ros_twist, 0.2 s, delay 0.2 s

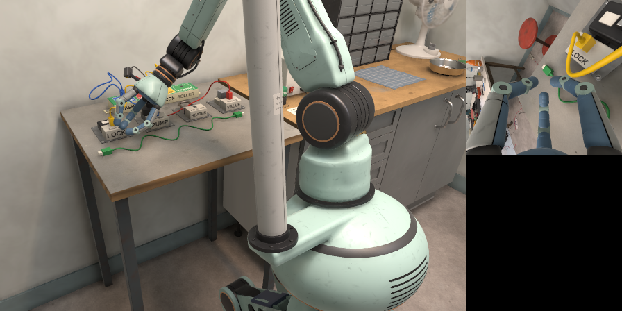R 391 296 874, -4 75 -66, 5 -65 -75, 24, tips 0 -20 147, 18 10 147, -18 10 147. Base. Camera -489 557 1317, 70 -49 -52, -56 -83 3

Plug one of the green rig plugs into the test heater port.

twist: {linear: {x: -0.001, y: 0.004, z: -0.005}, angular: {x: 0.00, y: 0.03, z: 0.00}}
gripper: {position: 0.024}
thumb: {thumb_x: 0.000, thumb_y: 0.000, thumb_z: 0.000}
index: {index_x: 0.000, index_y: 0.000, index_z: 0.000}
middle: {middle_x: 0.000, middle_y: 0.000, middle_z: 0.000}
cmd_vel: {linear: {x: 0.000, y: 0.000}, angular: {z: 0.00}}
